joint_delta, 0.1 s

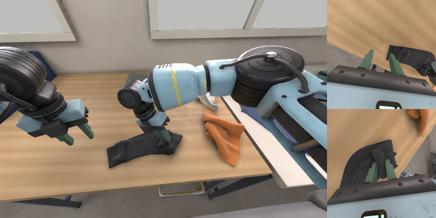R joints 133 1 -109 84 113 -102 111, 437 -34 831, -27 -44 -86, -46 -72 52, 23. L joints 123 54 -74 125 -82 103 -90, 419 228 914, 0 0 -100, 30 -96 0, 45. Torso joints 311. Base. Head -6 46. Camera 224 -8 1213, 70 -7 -72, -10 -99 0

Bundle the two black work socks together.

R502502504502501500500512 B500500500 E500499
